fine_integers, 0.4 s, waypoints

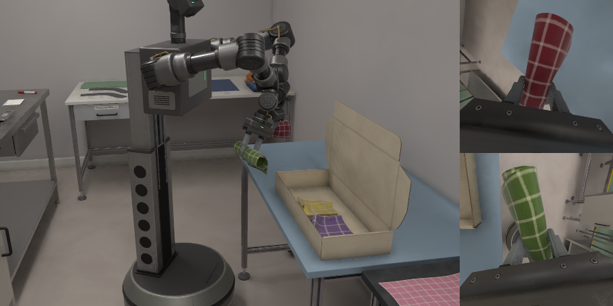R 408 -181 175, -28 -33 -90, -62 -65 44, 45. L 410 174 176, -28 33 -90, 65 -62 -44, 45. Base. Camera 845 -1814 776, -28 90 -34, 95 30 -1
40760,-18144,17538,25147,-9997,-1992,4462,40962,17432,17556,-24891,-10535,1858,4468,0,0,0

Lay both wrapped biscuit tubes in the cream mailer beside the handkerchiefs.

40782,-18189,17566,25148,-10000,-1988,4016,40954,17376,17599,-24879,-10538,1842,3976,0,0,-340
